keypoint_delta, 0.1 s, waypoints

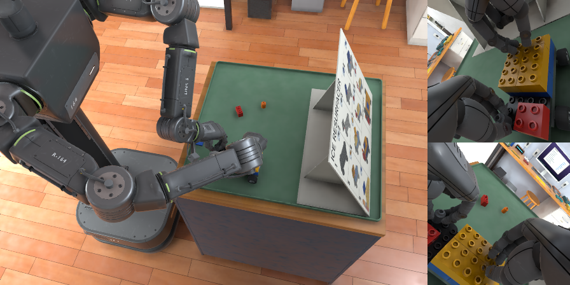R 15 867 484, 0 100 1, 26 -1 96, 8, tips 12 29 104, 20 50 105, 6 50 105, -8 33 55, -18 33 50. L -80 899 532, 0 100 3, -87 1 -49, 8, tips 12 -30 105, 20 -51 105, 5 -51 106, -8 -36 47, -18 -35 43. Base. Camera 958, -8 85 52, 100 10 0

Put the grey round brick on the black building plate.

R501501501496499494500500502t500500500i501501500m500500500r500500501l500500500 L500500501496499496504499500t500501500i500498500m500498500r500500500l500500500 B500500500
